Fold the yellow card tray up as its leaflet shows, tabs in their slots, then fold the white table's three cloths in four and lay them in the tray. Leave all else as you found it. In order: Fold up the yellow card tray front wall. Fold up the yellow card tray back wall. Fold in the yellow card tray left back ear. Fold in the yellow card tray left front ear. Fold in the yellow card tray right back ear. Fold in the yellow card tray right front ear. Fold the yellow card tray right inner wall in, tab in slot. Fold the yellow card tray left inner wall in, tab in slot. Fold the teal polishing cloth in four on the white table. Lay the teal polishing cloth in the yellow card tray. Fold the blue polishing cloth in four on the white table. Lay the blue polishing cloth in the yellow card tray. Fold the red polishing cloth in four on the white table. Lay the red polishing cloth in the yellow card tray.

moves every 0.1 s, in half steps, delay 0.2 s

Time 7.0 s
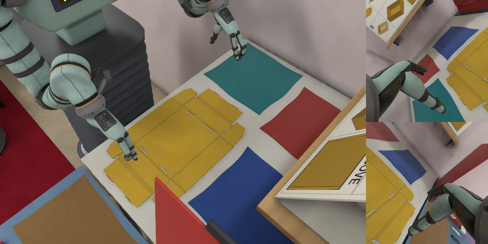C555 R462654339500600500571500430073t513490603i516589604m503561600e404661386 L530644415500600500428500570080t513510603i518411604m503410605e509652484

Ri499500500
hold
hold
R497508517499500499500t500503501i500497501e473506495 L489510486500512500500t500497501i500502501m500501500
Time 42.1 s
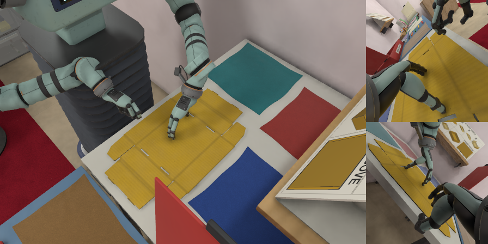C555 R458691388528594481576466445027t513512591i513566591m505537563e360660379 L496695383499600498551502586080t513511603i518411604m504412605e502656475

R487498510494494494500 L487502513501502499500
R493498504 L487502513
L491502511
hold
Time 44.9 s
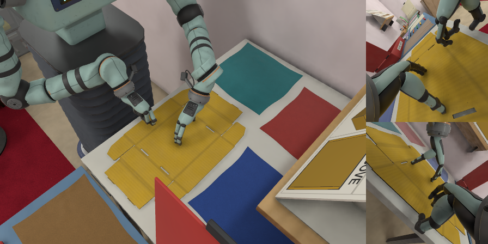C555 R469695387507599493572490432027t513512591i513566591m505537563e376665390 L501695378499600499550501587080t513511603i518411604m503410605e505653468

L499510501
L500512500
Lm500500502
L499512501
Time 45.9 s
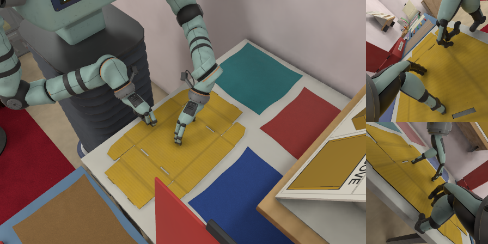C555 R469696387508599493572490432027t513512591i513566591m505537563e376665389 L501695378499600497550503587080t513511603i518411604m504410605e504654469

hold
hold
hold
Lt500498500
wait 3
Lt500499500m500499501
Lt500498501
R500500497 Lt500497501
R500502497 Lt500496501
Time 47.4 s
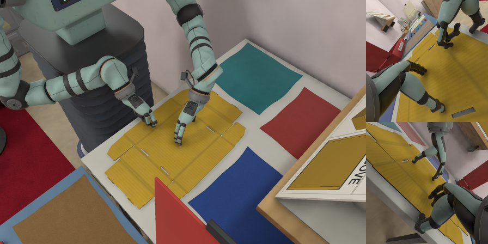C555 R469697387507599493572490432027t513512591i513566591m505537563e376665389 L501695378499600497550503587080t513509603i518411604m504410605e504654469

R501502496
R503500492
R506500492
R504500493
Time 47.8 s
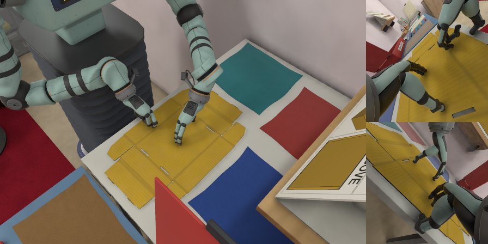C555 R469698387508599493572489432027t513512591i513566591m505537563e377665388 L501695378499600497550503587080t513508603i518411604m504410605e504654469

R504500493 Lm499500500
hold
R503498494
R503498494501500501500 Lt501497501
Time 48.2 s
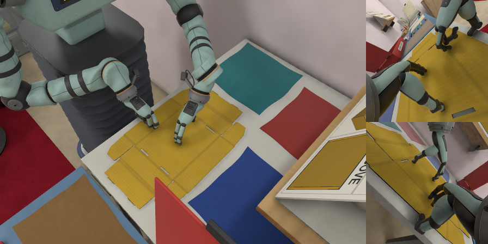C555 R470698386507599493572490432028t513511591i513566591m505537563e378665388 L501695378499600498550502587080t513508603i518411604m503410605e504654469

R504496493506500506500
R504492493510500510500t500502499
R506486492514500514500 Lm500499502
R507484490517500517500e534500506 Lt502497501
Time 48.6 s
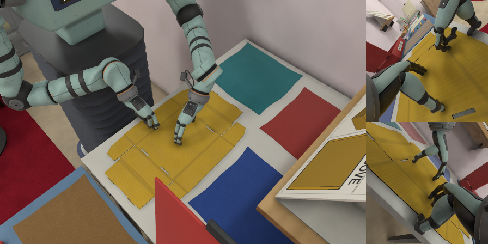C555 R471698385504600496573494431029t513510592i513566591m505537563e379665388 L501695378500600498550502587080t513508603i518411604m503410604e504653468

R509484489520500520500e542498495
R510484490522500523500e550496494
R509484489522500526500t500499500e554494495 Lt501498500m500500501
R510484487522500526500e555492494
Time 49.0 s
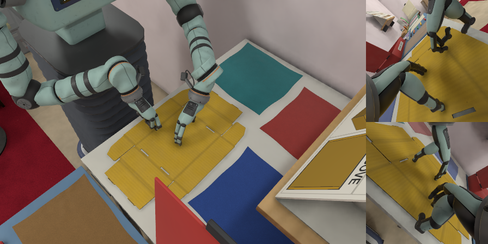C555 R472695384491599509572513432026t513513590i513567591m505537563e385665389 L501695377499600498550502587080t513507603i518411604m503410605e504653468

R513486487522500523500e554490492 Lm500500501
R511488486522500523500e554488492
R509490489518500519500e541490493
Re520496497 Lm500501501
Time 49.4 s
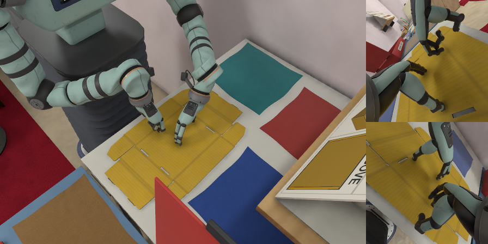C555 R473692383473593526567538436027t513512590i513567591m505537563e397663388 L501695378499600498550502587080t513507603i518411604m504410605e504653468

hold
hold
hold
hold
hold
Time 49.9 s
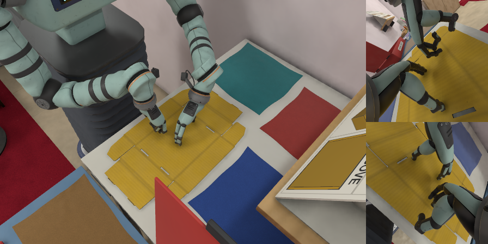C555 R474691382467589531565545439027t513512590i513567591m505537563e402662387 L501695377499600498550502587080t513507603i518411604m504410605e505653468

hold
hold
Lm500502501
hold
hold
hold
Lm499502502
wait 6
Lm500502502
hold
hold
Lt500498501
hold
hold
hold
Lm500502501
Lt500498500
hold
hold
hold
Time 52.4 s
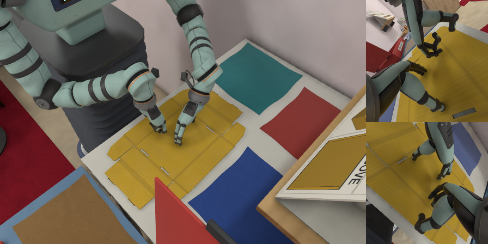C555 R474691382467589531565545439027t513512590i513567591m505537563e402662387 L501695377499600498550502587080t513508603i518411604m503410605e504654468

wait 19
Lm499503501
hold
hold
hold
L500506503t500498500
L500498503m500503502
L499490501t500499500
L499484501t500503500
L499480501t500504500m500501500
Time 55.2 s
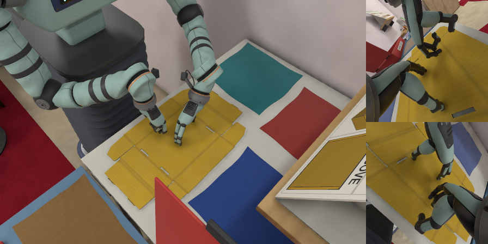C555 R474691382467589531565545439027t513512590i513567591m505537563e402662387 L501695378499600499550501586080t513506603i518411604m503410605e505653469

L499478504m500498499
L508480517e504498513
R501498499 L518482530
R519498485496500496500e510490459 L521482536
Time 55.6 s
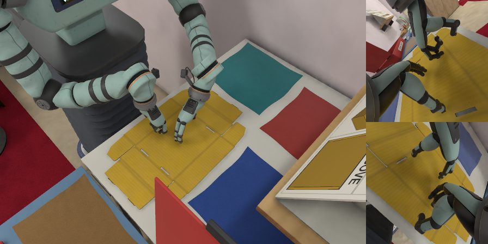C555 R474691382467589531565545439027t513512590i513567591m505537563e402662387 L501691378500600500550500587080t513510603i518411604m503412606e506652469

R539498471493500493500e521478424 L524482538
R547496462492500491500e526468415 L522484537
R547496462492502491500e528462420 L522484537
R546496464493500490500e529458427 L522482537
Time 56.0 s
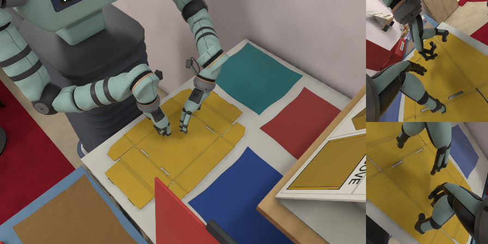C555 R479691378469591528566542438027t513512590i513567591m505537563e404660379 L506688385500600500550500587080t513510603i518411604m503411606e509652475

R546494464492500489500e531454434 L522482537
R547494462492500489500e532456447 L521482538
R547496462492500489500e530466468 L519482534
R549496464492500489500 L511490520
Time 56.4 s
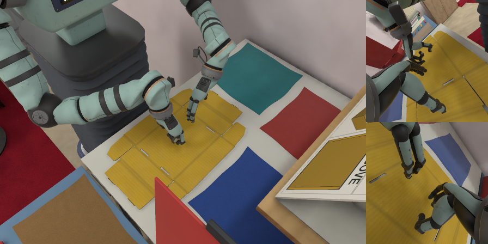C555 R490691370475594522568533435027t513512590i513567591m505537563e411651363 L512684393500600500550500587080t513510603i518411604m503411606e512650483

R547496465492500489500 L504496507
R546496464493500490500
R547494462492500489500
R547494462492500489500
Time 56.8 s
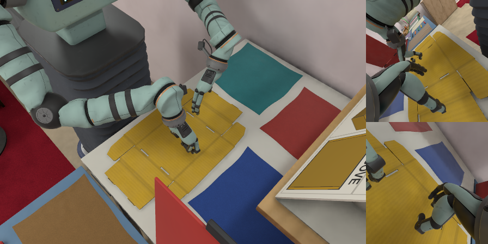C555 R501691362482597516570524433027t513512590i513567591m505537563e418644358 L515682398500600500550500587080t513510603i518411604m503411606e513649487

R543496467490500490500
R531502475
R517508483
R511510489500500497500
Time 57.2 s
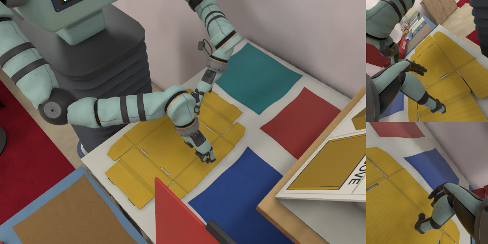C555 R512691353488599510572516432027t513512590i513567591m505537563e425639358 L515682398500600500550500587080t513510603i518411604m503411606e514649487

R511510489
R510510487
R510510487
hold
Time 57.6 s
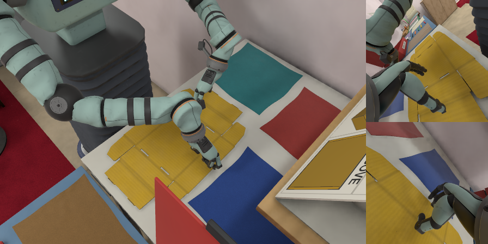C555 R516693350489599510572514432027t513512590i513567591m505537563e429637359 L515682398500600500550500587080t513510603i518411604m503411606e514649487

hold
R497496500
hold
hold
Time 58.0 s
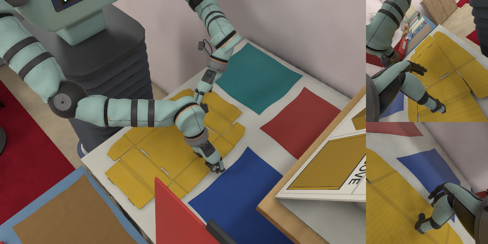C555 R517695348490599510572514432027t513512590i513567591m505537563e431635360 L515682398500600500550500587080t513510603i518411604m503411606e514649487

L497496500
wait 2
R497500500
R497502500
R499504501
R499504501
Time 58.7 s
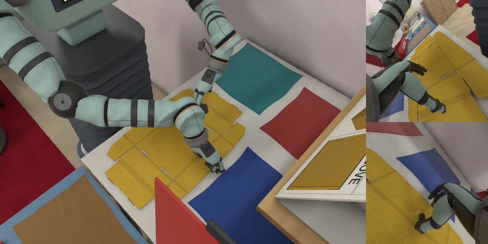C555 R517696348490599510572514432027t513512590i513567591m505537563e431635360 L515682398500600500550500587080t513510603i518411604m503411606e514649487

R497502500
R497502500
R497502500
R497500500
